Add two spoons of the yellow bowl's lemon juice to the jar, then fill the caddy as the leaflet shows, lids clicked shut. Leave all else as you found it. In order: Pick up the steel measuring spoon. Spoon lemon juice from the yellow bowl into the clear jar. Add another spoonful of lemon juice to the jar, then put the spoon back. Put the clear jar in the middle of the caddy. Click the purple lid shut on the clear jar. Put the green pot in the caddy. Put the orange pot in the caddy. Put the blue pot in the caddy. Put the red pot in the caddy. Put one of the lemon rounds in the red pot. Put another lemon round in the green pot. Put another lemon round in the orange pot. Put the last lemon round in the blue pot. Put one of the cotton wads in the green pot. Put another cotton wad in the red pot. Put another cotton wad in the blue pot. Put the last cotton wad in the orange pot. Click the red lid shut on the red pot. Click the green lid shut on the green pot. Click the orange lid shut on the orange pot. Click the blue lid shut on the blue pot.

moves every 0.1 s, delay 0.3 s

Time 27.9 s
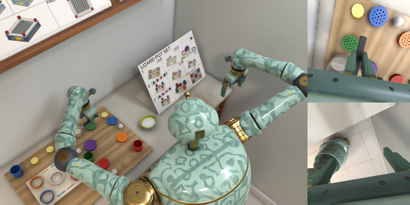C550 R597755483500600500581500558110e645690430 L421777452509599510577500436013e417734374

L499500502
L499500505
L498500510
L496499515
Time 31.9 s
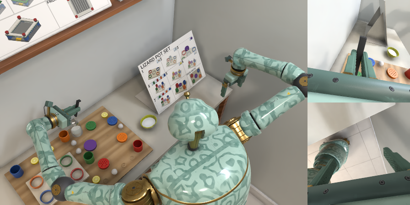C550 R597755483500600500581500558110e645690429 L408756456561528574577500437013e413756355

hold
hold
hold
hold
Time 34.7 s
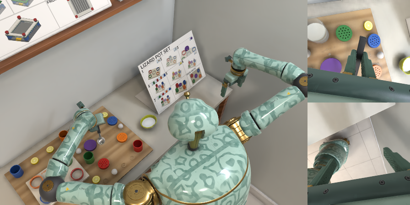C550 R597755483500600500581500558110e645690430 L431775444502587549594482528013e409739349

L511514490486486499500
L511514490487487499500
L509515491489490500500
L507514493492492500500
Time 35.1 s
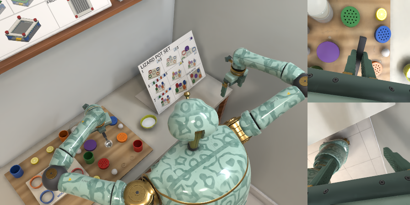C550 R597755483500600500581500558110e645690430 L435781440494595529586490549013e410734358

L504509496495495500500
L501503498
hold
hold
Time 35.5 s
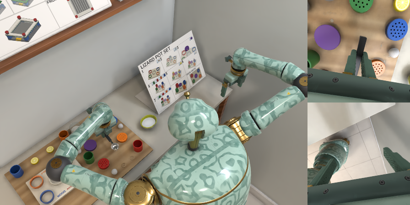C550 R597755483500600500581500558110e645690429 L439788437491599512577499564013e413732365

L501503500
L501507500
L501511500
L501513499
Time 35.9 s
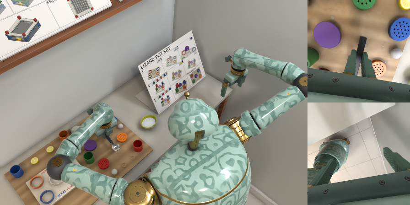C550 R597755483500600500581500558110e645690429 L439788436491599510576500565013e413732366

L501511499
L500508499500500500519
L500504500
hold
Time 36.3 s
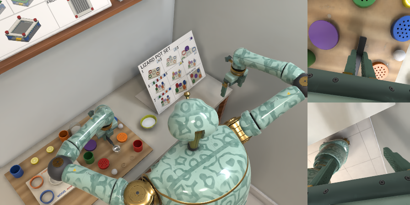C550 R597755483500600500581500558110e645690429 L440793436491599510576500565013e413735366

hold
L500498499
L499492500
L496485501500499499508
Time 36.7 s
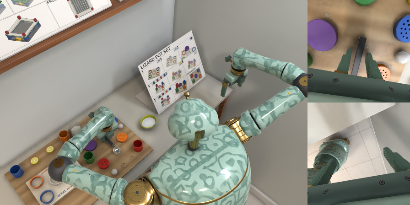C550 R597755483500600500581500558110e645690429 L440795436491599510576500565032e413736366

L485478504500495498500
L473475507499490498510
L464478510497487497500
L459483511497485497511
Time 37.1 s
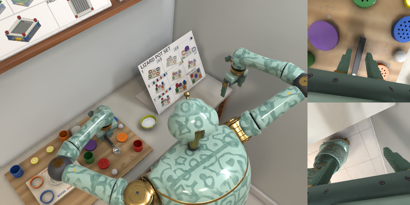C550 R597755483500600500581500558110e645690429 L439792437491599510576500565040e413734366

L456486512497485497500
L456486512498485497509
L458486512498485497500
L460487511498486497504
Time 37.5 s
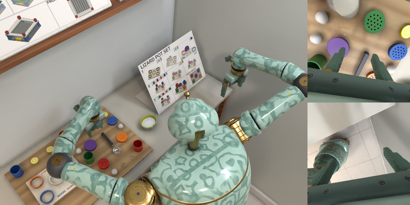C550 R597755483500600500581500558110e645690429 L425783441494600506563499578061e414729366

L469490508498489498500
L480493505499493499500
L491497503500496501500
hold
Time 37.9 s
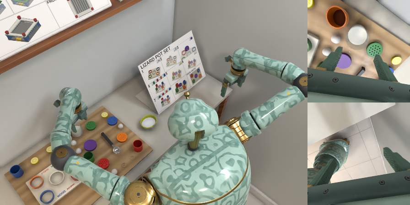C550 R597755483500600500581500558110e645690429 L406777446500600501544499590074e417727373

L500500500
hold
hold
hold
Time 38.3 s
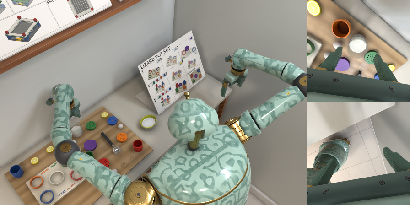C550 R597755483500600500581500558110e645690429 L401776447500600500537500593074e419726377

L501506498
L501515497
L500524498
L500528499
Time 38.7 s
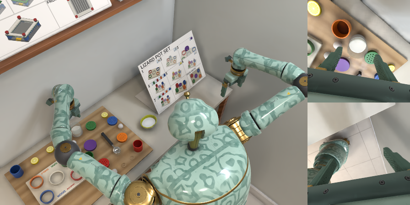C550 R597755483500600500581500558110e645690429 L401776447500600500537500593074e419726377

L500525499
L500519499
L500509499
L501503500
